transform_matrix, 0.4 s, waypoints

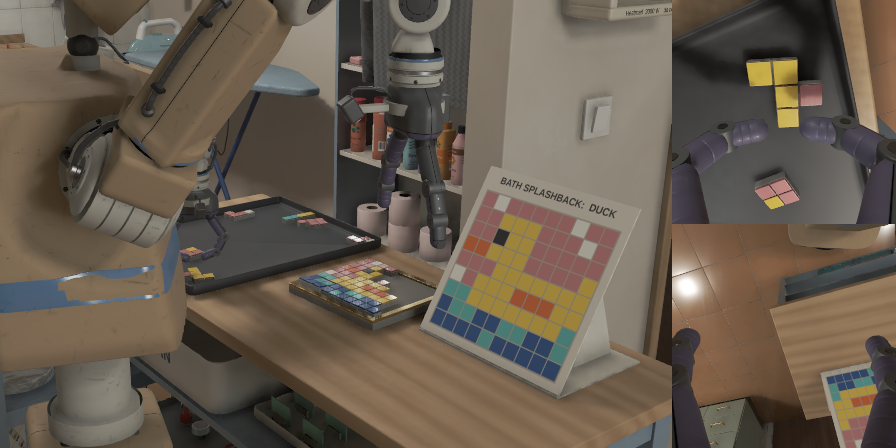R 335 -268 358, 0 0 -100, 0 100 0, 126, tips 0 -74 146, 0 74 147. L 244 506 35, 0 -1 -100, -100 0 0, 22, tips 0 19 130, 0 -19 131. Base. Camera -92 -1208 688, 32 89 -32, 94 -34 1
right matrix: -1.000 0.000 -0.002 0.335 0.000 1.000 0.000 -0.268 0.002 0.000 -1.000 0.358; gripper: 0.126; thumb: 0.000 -0.074 0.146; index: 0.000 0.074 0.147
left matrix: 0.000 -1.000 -0.004 0.244 -1.000 0.000 -0.007 0.506 0.007 0.004 -1.000 0.035; gripper: 0.022; thumb: 0.000 0.019 0.130; index: 0.000 -0.019 0.131
base: 0.000 0.000 0.000

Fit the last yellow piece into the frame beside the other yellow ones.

right matrix: -1.000 0.000 -0.001 0.336 0.000 1.000 -0.001 -0.268 0.001 -0.001 -1.000 0.358
left matrix: 0.003 -1.000 0.000 0.245 -1.000 -0.003 -0.001 0.506 0.001 0.000 -1.000 0.018
base: 0.000 0.000 0.001
